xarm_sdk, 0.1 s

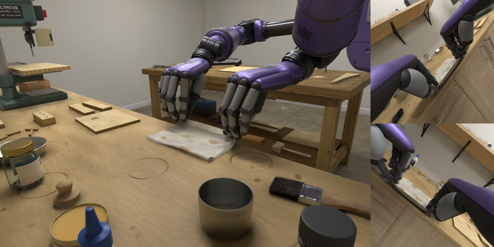R 801 -49 943, 23 33 -92, 53 75 40, 0, tips 25 67 219, 37 89 220, 7 86 219, -22 88 213, -48 92 191. L 648 103 944, 38 12 -92, -89 -24 -39, 0, tips 26 -68 219, 37 -90 220, 7 -87 219, -22 -88 213, -48 -91 191. Camera 777 794 1216, 2 -94 -34, -100 0 -4
right.set_servo_cartesian([801.3, -48.8, 943.2, 156.4, -0.2, 144.6])
right.set_gripper_position(0)
right.move_thumb(25.1, 67.3, 219.1)
right.move_index(37.3, 88.8, 220.1)
right.move_middle(6.9, 86.4, 219.1)
right.move_ring(-21.7, 88.1, 212.8)
right.move_little(-48.2, 91.5, 191.0)
left.set_servo_cartesian([648.0, 103.3, 943.9, -156.8, 0.7, -74.3])
left.set_gripper_position(0)
left.move_thumb(25.6, -68.0, 218.5)
left.move_index(36.9, -89.9, 220.4)
left.move_middle(7.0, -86.7, 219.1)
left.move_ring(-22.1, -88.0, 212.8)
left.move_little(-48.0, -91.3, 191.3)

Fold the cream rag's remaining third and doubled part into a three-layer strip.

right.set_servo_cartesian([803.3, -45.1, 950.4, 161.8, 0.2, 144.6])
right.move_thumb(27.2, 86.0, 214.2)
right.move_index(36.5, 81.2, 217.8)
right.move_middle(7.0, 83.8, 218.0)
left.set_servo_cartesian([651.7, 106.9, 950.2, -161.8, -0.2, -74.9])
left.set_gripper_position(3)
left.move_thumb(27.6, -82.0, 214.5)
left.move_index(36.1, -81.8, 217.4)
left.move_middle(7.0, -84.8, 218.1)
left.move_little(-47.8, -92.1, 191.3)
